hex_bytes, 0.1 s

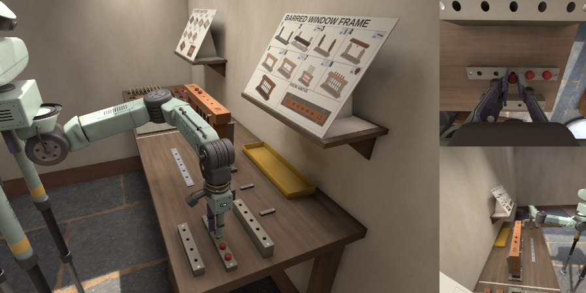R -8 566 556, 0 100 0, 38 0 -92, 17. Base. Camera 622, 0 48 88, 100 0 0

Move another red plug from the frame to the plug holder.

7FF7FF812800800800E81800800800
